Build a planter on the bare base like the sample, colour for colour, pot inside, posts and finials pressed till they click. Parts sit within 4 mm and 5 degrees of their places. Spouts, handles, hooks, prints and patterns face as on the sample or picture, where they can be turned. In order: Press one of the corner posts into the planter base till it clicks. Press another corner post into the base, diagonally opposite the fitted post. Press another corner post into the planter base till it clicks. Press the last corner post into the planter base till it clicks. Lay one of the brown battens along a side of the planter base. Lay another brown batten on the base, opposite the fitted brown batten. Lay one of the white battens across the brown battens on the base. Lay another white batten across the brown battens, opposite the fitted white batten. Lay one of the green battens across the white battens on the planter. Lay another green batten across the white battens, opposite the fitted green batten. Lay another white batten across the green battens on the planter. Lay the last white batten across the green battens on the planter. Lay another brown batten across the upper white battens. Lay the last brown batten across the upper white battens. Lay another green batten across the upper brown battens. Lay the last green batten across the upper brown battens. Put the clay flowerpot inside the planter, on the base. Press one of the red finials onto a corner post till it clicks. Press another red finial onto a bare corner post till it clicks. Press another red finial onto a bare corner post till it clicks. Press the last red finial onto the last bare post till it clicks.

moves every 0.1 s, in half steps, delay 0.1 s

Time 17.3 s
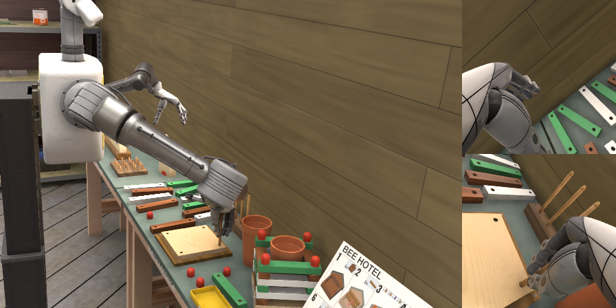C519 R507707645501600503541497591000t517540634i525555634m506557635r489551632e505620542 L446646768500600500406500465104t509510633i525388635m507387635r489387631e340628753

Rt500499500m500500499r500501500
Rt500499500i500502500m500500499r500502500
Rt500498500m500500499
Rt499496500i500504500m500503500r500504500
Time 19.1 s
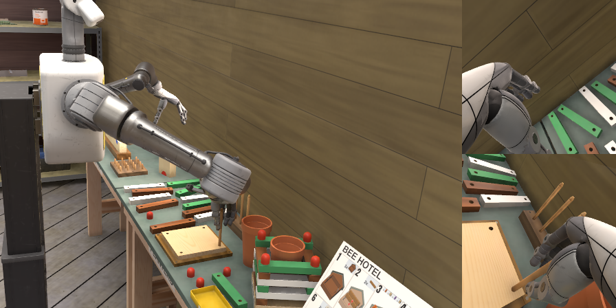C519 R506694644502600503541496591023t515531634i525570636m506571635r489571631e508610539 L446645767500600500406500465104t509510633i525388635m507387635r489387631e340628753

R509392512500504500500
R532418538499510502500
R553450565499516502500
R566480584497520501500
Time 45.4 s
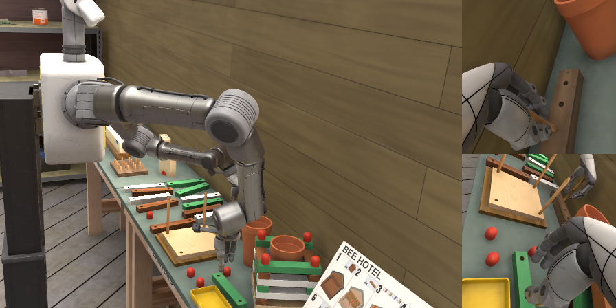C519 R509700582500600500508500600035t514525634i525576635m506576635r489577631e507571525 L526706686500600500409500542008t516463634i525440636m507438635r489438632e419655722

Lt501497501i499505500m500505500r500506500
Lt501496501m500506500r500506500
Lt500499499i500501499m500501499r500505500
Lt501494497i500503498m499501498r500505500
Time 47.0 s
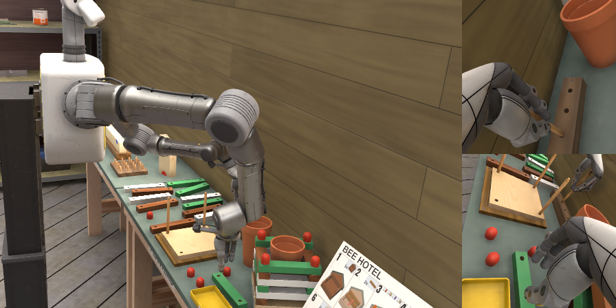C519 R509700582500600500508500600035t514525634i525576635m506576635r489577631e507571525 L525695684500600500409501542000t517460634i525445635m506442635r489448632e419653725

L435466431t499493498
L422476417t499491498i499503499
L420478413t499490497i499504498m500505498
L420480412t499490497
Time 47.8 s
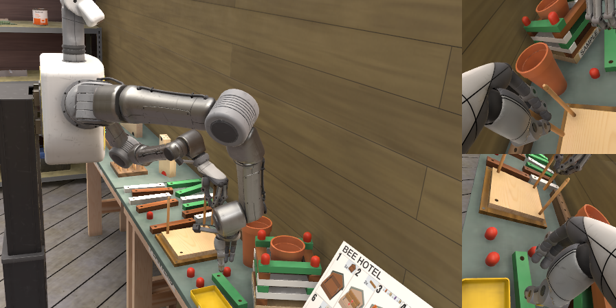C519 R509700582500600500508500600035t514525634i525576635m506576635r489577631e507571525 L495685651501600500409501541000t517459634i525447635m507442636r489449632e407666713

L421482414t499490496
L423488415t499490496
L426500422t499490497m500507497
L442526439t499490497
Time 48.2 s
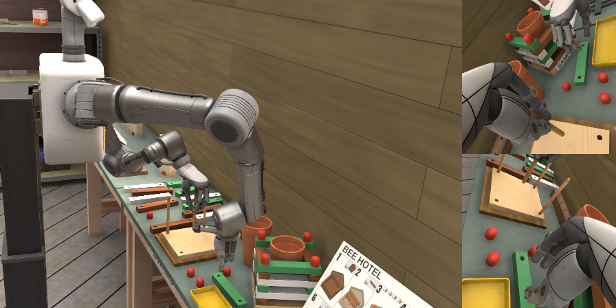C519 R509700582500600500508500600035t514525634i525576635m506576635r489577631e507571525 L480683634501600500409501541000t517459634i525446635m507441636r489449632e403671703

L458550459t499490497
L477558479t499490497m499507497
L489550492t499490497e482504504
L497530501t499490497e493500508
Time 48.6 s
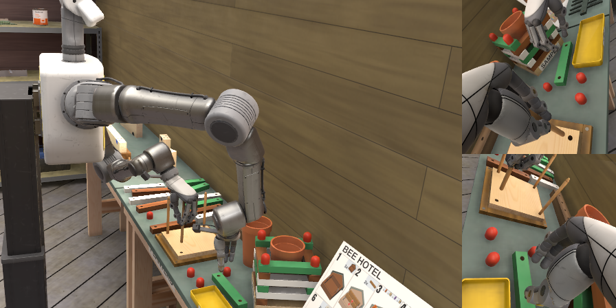C519 R509700582500600500508500600035t514525634i525576635m506576635r489577631e507571525 L474693628500600500409500542000t517459634i525446635m507441636r489449632e396674700

L497512501500500500500t498490497
Lt498490497
L497498501t498490497
Lt498490496
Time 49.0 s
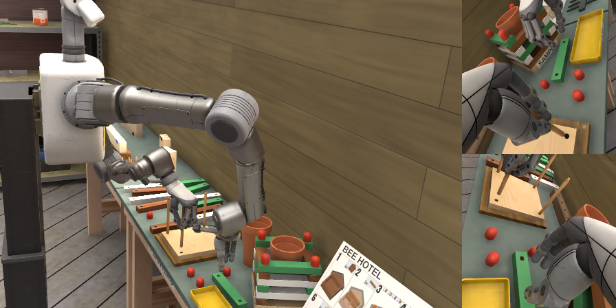C519 R509700582500600500508500600035t514525634i525576635m506576635r489577631e507571525 L474695628500600500409500542000t517459634i525446635m506441636r489449632e396674700

L496502503t498490496
L497508501t498490496
L497512501499500497500t498490497
L497510501t498490497
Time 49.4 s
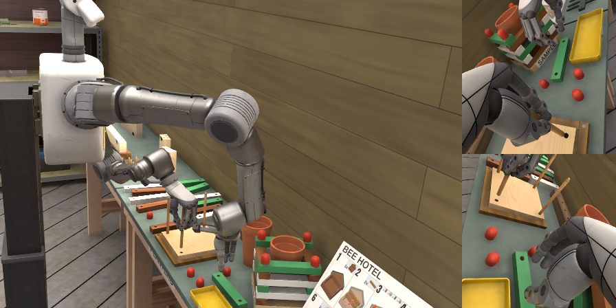C519 R509700582500600500508500600035t514525634i525576635m506576635r489577631e507571525 L474697628501600500409501542000t517459634i525446635m506442636r489449632e395674700

L496510503t498490497
L497510501498500499500t498490496
L497512501t498490496
L496512503t498490496
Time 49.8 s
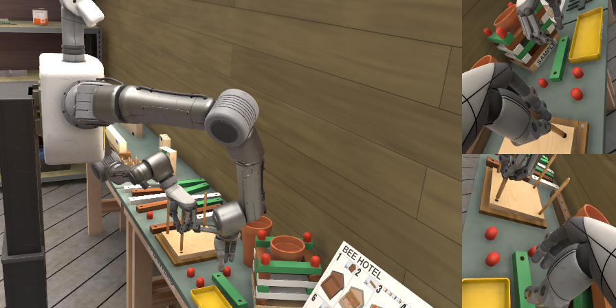C519 R509700582500600500508500600035t514525634i525576635m506576635r489577631e507571525 L474699628501600499409501542000t517459634i525446635m506442636r489449632e393674700

L497510501t498490497
L497510501t498490497i499502499
L497510501t498490497
L497510501t497490496
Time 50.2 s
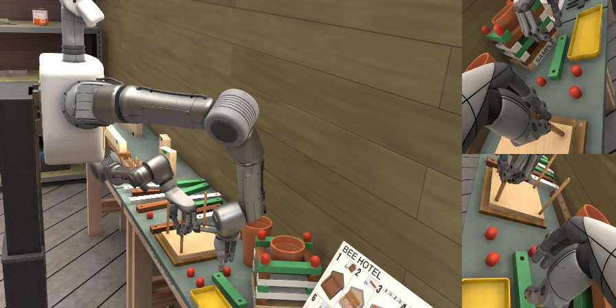C519 R509700582500600500508500600035t514525634i525576635m506576635r489577631e507571525 L474702628501600499409501542000t517459634i525446635m506442636r489449632e392675700

L497506501t497490496m500507496
Lt497490496
Lt497490497
Lt497490497m499507497
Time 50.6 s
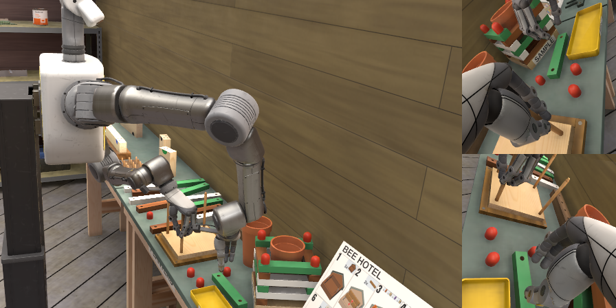C519 R509700582500600500508500600035t514525634i525576635m506576635r489577631e507571525 L474702628501600499409502542000t517459633i525446635m507441635r489449632e392675700

L497502501t497490497
L497518501t497490497
L497532501t497490497
L499540502t497490497
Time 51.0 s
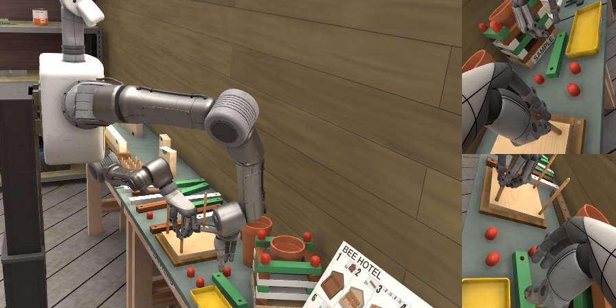C519 R509700582500600500508500600035t514525634i525576635m506576635r489577631e507571525 L474706628501600499409501542000t517459634i525446635m506442635r489449632e390675700

L499536502t497490496
L496528503t497490496
L496520503t501489496i499505498m500503499
L496506503t501489497
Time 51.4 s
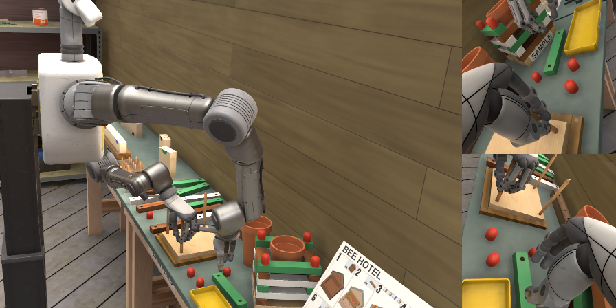C519 R509700582500600500508500600035t514525634i525576635m506576635r489577631e507571525 L474708628502600499409502542000t517460634i524447634m506443635r489449632e390675700

L496492503t501492498i499503499
L496490503t500498500i500501500m500501500
Lt500501500i500499500m500501500
Lm500500499r500499500
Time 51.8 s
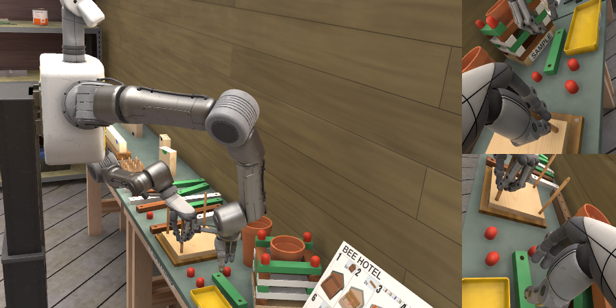C519 R509701582500600500508500600035t514525634i525576635m506576635r489577631e507571525 L474707628501600499409501541001t517460634i525446635m506442636r489449632e390675700

Lt500501500m500500499r500498500
Li500499500m500499499
Lt499503499i500497499m500497499r500496500
Lt499507499i500488500m500491499r500491500
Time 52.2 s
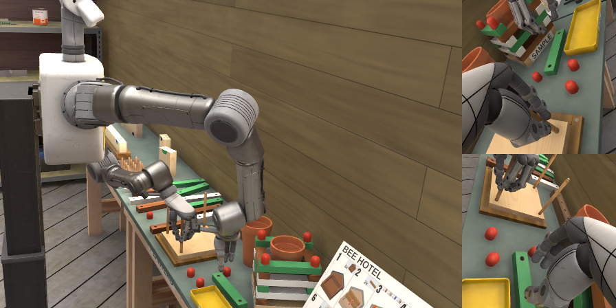C519 R509700582500600500508500600035t514525634i525576635m506576635r489577631e507571525 L474707628501600499409501542004t516462634i525444635m506440635r489447632e390675700

Lt499509500i500483500m500488500r500491499
Lt499506501i500487501m500492501r500487500
Li500495501r500490500
Lt500499500i500501500r500492500
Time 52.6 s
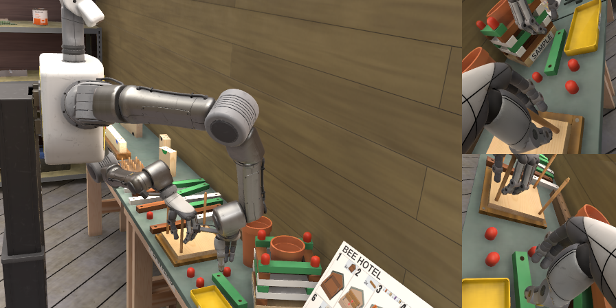C519 R509700582500600500508500600035t514525634i525576635m506576635r489577631e507571525 L474707628501600499409502542025t515470634i525428635m506429635r489433631e390675700

Lt500499500i500502500
hold
hold
L497472501t500502500i500498500m501498500r500498500
L497442501t499505500i500494500m501495500r500494500
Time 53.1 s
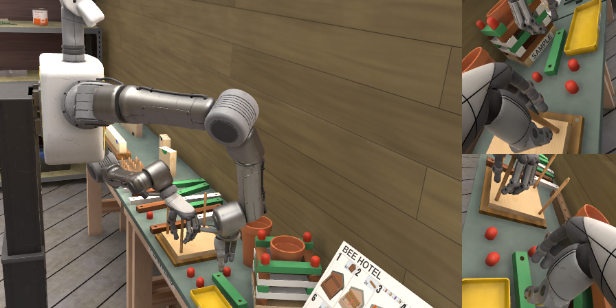C519 R509700582500600500508500600035t514525634i525576635m506576635r489577631e507571525 L474707628501600499409501542024t515469634i525430635m506429635r489429631e390675700

L499412502t499508500i500491500m500492500r500491500e539492503
L499398502e552490501
L499388506500502500500
L500396516500506500500
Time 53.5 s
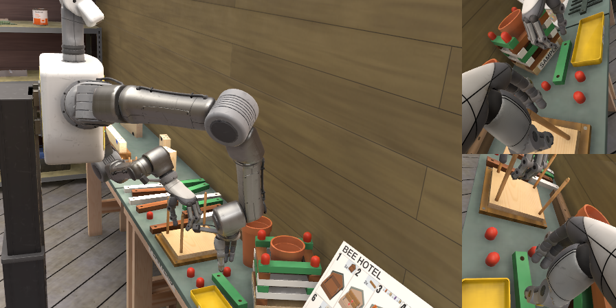C519 R509700582500600500508500600035t514525634i525576635m506576635r489577631e507571525 L474689629502600499409502542039t514477634i525421635m506422635r489420631e399673700

L508444548502514501500t500501500
L515498581502522501500
L519538599499526502500
L516552602500526500500
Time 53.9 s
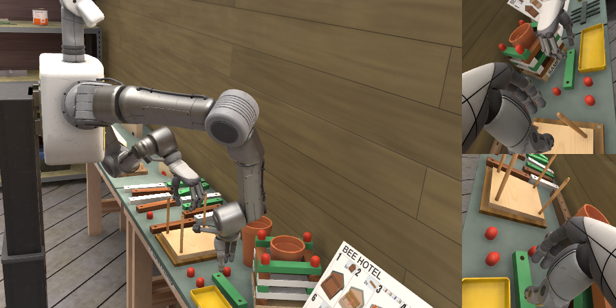C519 R509700582500600500508500600035t514525634i525576635m506576635r489577631e507571525 L477681639501600499414501552041t514477634i525421635m506421635r489420631e400668714

L505560596500526500500
L493562592500526500500
L479562589500526500500
L467562587500526500500
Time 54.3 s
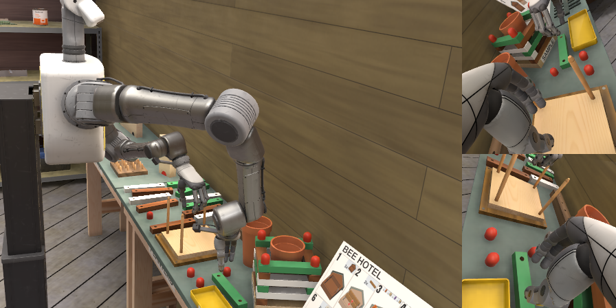C519 R509700582500600500508500600035t514525634i525576635m506576635r489577631e507571525 L478693659501600499426501567041t514478634i525421635m506421635r489420631e391659732

L453562584500526500500
L444562579502526501500
L438560573502526501500
L439558567500524500500
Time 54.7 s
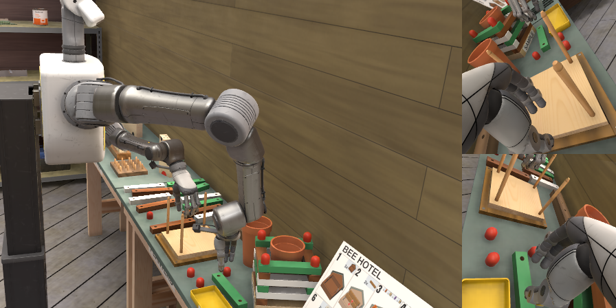C519 R509700582500600500508500600035t514525634i525576635m506576635r489577631e507571525 L468706675501600500440500580041t514478634i525421635m506421635r489420631e380648746

L453550550500518500500
L471542532500512500500
L485524515
hold
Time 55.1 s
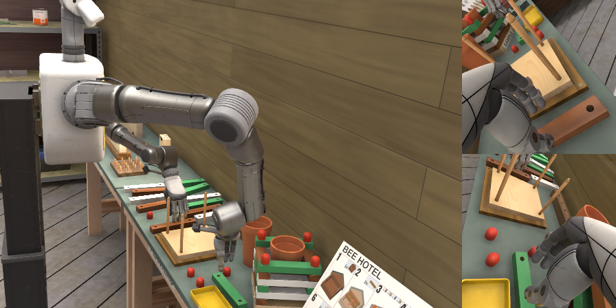C519 R509700582500600500508500600035t514525634i525576635m506576635r489577631e507571525 L460716685501600500449501586041t514478634i525421635m506421635r489420631e376643750

hold
hold
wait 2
L499500497
hold
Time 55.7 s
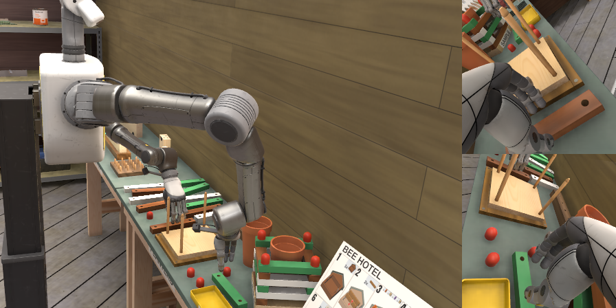C519 R509700582500600500508500600035t514525634i525576635m506576635r489577631e507571525 L460716685501600500449501586041t514478634i525421635m506421635r489420631e376643750

hold
hold
L500514500
L500530500502500501500
L497536501
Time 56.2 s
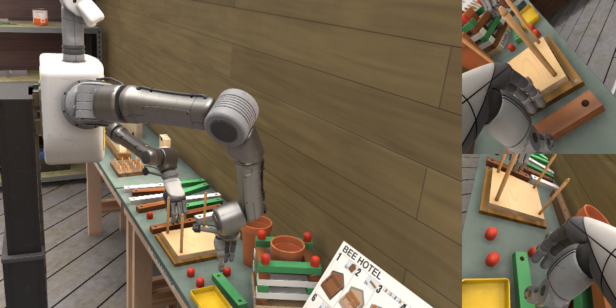C519 R509700582500600500508500600035t514525634i525576635m506576635r489577631e507571525 L460718685500600500449500586041t514478634i525421635m506421635r489420631e377644749

L497530501500500500500
L497520501
L498510499
hold
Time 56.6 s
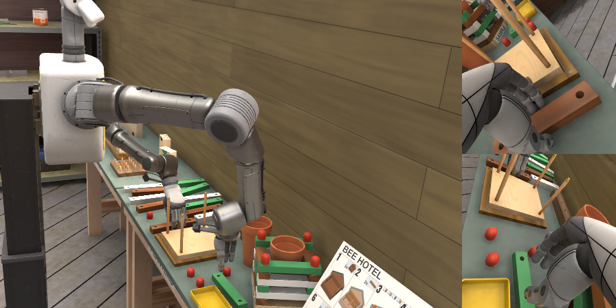C519 R509700582500600500508500600035t514525634i525576635m506576635r489577631e507571525 L460724685500600500449500586041t514478634i525421635m506421635r489420631e377646748

hold
Lt500498500i500501500m500502500r500501500
Lt501494500i500505500m500505500r500504500
Lm500505500
Lt501495500i500505500m500505500r500504500
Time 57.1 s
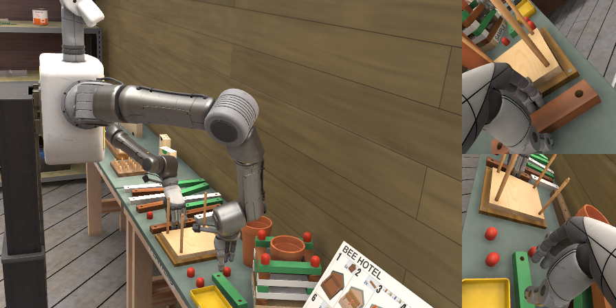C519 R509700582500600500508500600035t514525634i525576635m506576635r489577631e507571525 L460724685500600500449500586034t514474634i525424635m506424635r489422631e377646748

Lt501496500i500505500m500505500r500504500
Lt500501500i500505500m500501500r500504500
Lt500495499i500502499m500501499r500506500
Lt501486496i499504498m500503498r500505500
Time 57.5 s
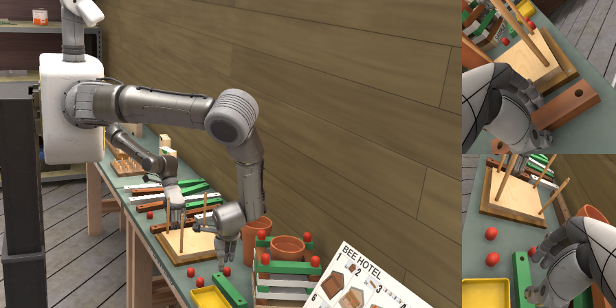C519 R509700582500600500508500600035t514525634i525576635m506576635r489577631e507571525 L460724685500600500449500586030t515474635i525428636m506427636r489427631e377646748

Lt502478494i499508498m500506498
Lt502477493i499510497
Lt502479494i499511497m500506498
Lt502479494r500504499
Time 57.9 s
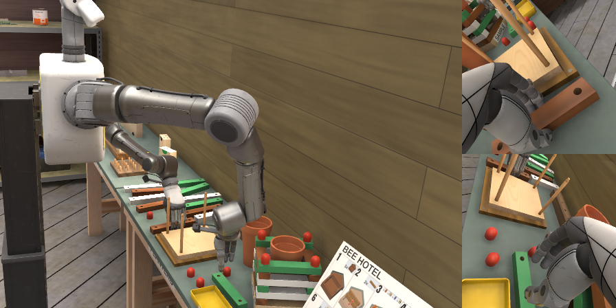C519 R509700582500600500508500600035t514525634i525576635m506576635r489577631e507571525 L460724685500600500449500586027t515471634i525427635m506428635r489428632e377646748

Lt502479494
Lt502479494
Lt502479494
L497494501t502479494
L497472501t501479494
L498444499t501479494
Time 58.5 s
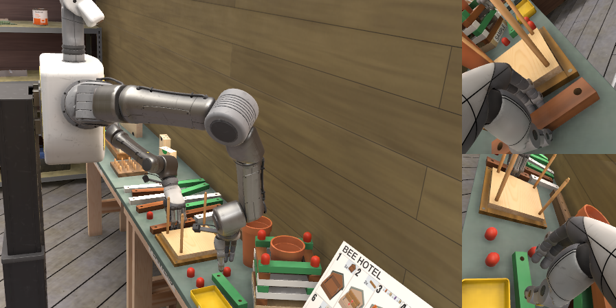C519 R509700582500600500508500600035t514525634i525576635m506576635r489577631e507571525 L460724685500600500449500586027t515471634i525428635m506428635r489428632e377645748

L498414499t501479494
L498396499t501479494
L498386499t501479494
L499386497499504502500t501479494e515454531
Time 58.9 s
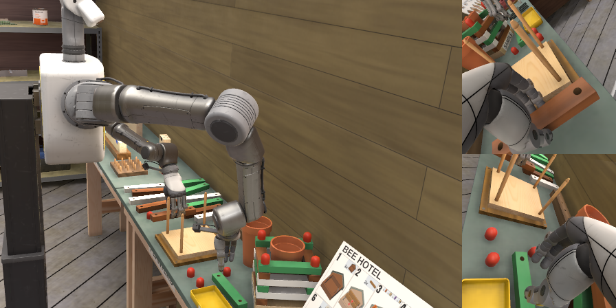C519 R509700582500600500508500600035t514525634i525576635m506576635r489577631e507571525 L460706685500600500449500586027t515471634i525428635m506428635r489428632e377637754

L501392489500514500500t501479494e534452530
L502406479500526500500t501479494e554450527
L504426472499534502500t501479494e566456520
L504446468499538502500t501479494
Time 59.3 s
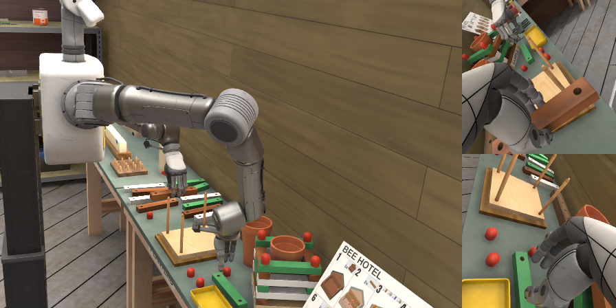C519 R509700582500600500508500600035t514525634i525576635m506576635r489577631e507571525 L460685682501600500460500592027t515471634i525428635m506428635r489428632e385628760

L503464465499540502500t501479494
L503472465500540500500t501479494
L504476468500540500500t501479494r500505498
L504480468499540502500t501479494
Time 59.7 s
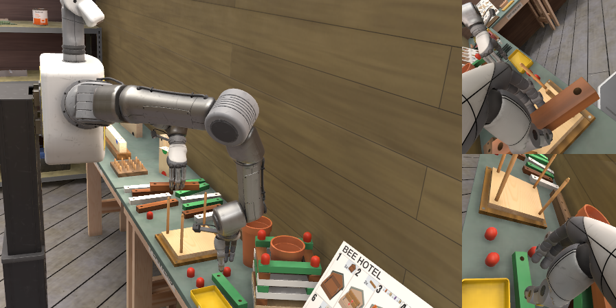C519 R509700582500600500508500600035t514525634i525576635m506576635r489577631e507571525 L461678675501600500487500599027t515471634i525428635m506428635r489428632e398624759

L504484468499540502500t501479494
L504486468500540500500t501479494r500503499
L504488468500540500500t501479494
L502490467500538500500t501479494
